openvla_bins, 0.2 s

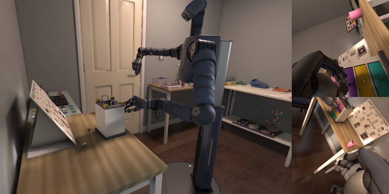R -71 -226 1477, -3 97 26, -34 23 -91, 29, tips 15 25 124, 24 69 125, 6 69 125, -10 40 66, -22 40 59. L -123 74 931, -83 35 -45, 56 47 -68, 12, tips 14 -32 124, 23 -59 126, 6 -59 126, -10 -43 56, -22 -42 51. Base. Camera 437, 3 -96 -26

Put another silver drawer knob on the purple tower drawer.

128 128 128 128 128 128 77 128 128 128 128 128 128 128 128 128 128 128 128 128 128 128 124 132 127 127 129 129 0 128 128 128 128 128 128 128 128 128 128 128 128 128 128 128 128 128 128
